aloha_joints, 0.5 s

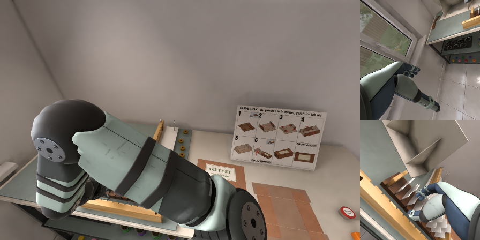R joints 131 -11 19 110 46 -15 75, 474 -207 117, -2 0 -100, 36 -93 -1, 35, tips 13 15 105, 19 63 105, 6 63 105, -9 34 55. L joints 162 -11 -64 124 -63 -23 -30, 391 343 350, -1 0 -100, -97 25 1, 81, tips 13 10 103, 18 -89 104, 3 -89 105, -11 -90 102. Torso joints 747. Base. Head -61 38. Camera 97 -74 693, 39 -69 -61, -87 -49 0
[2.833, -0.186, -1.113, 2.162, -1.107, -0.398, -0.516, 1.00, 0.013, 0.010, 0.103, 0.018, -0.089, 0.104, 0.003, -0.089, 0.105, -0.011, -0.090, 0.102, 2.281, -0.197, 0.329, 1.917, 0.796, -0.261, 1.311, 0.43, 0.013, 0.015, 0.105, 0.019, 0.063, 0.105, 0.006, 0.063, 0.105, -0.009, 0.034, 0.055, 0.747, 0.000, 0.000, 0.000, -1.057, 0.658]

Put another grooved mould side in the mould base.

[2.832, -0.185, -1.112, 2.161, -1.106, -0.397, -0.516, 1.00, 0.013, 0.010, 0.103, 0.018, -0.089, 0.104, 0.003, -0.089, 0.105, -0.011, -0.090, 0.102, 2.238, -0.196, 0.452, 2.017, 0.897, -0.210, 1.460, 0.44, 0.013, 0.015, 0.105, 0.019, 0.063, 0.105, 0.006, 0.063, 0.105, -0.009, 0.034, 0.055, 0.747, 0.000, 0.000, 0.000, -1.057, 0.658]
